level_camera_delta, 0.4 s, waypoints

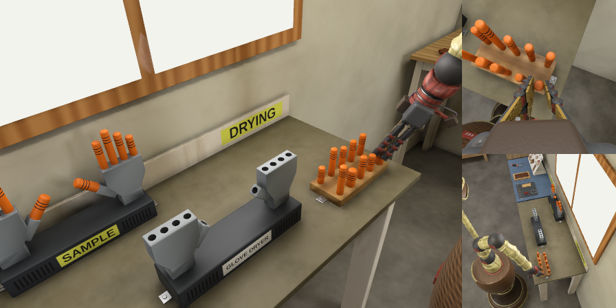R 400 572 792, -36 92 17, 44 0 90, 23. Base. Camera 651, -4 57 82, 100 8 0

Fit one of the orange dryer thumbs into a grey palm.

R500500500500500500492 B500500500
